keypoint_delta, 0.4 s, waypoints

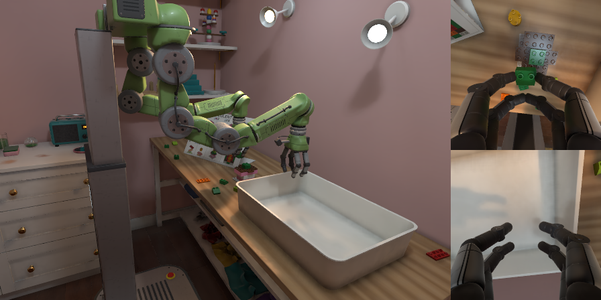R 274 393 979, 0 100 0, -35 0 94, 41, tips 18 -28 147, 18 29 147, -18 28 146, -18 -28 146. L 70 418 1247, 0 100 2, 56 1 -83, 25, tips 18 20 146, 18 -21 146, -18 -5 141, -18 5 141. Base. Camera 562, 1 31 95, 100 -3 0

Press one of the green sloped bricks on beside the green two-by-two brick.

R500500499502500497499500505t500500500i500500500m500500500r500500500 L506520482490500509510501487t500472487i500540479m500522487r500478487 B500500500
